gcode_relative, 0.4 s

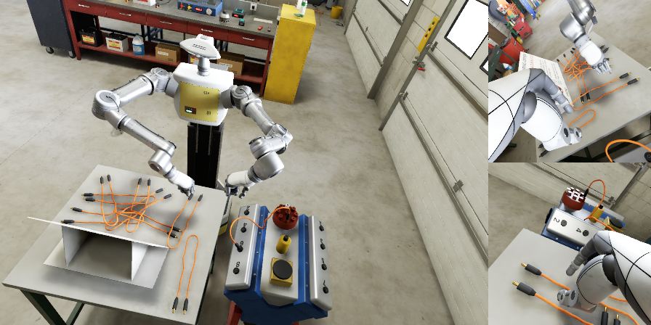R 566 60 123, -18 1 -98, 13 99 -2, 15, tips 15 29 134, 16 73 135, 7 47 80, -11 44 71. L 721 304 345, -3 4 -100, -1 100 4, 15, tips 15 -28 134, 16 -73 136, 7 -47 80, -11 -44 71. Base. Camera 1487 322 1200, -75 -1 -66, -14 98 14

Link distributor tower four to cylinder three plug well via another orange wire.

T1 G91 G1 X4.9 Y3.6 Z-43.2 A0.3 B0.4 C0.6 S15.2
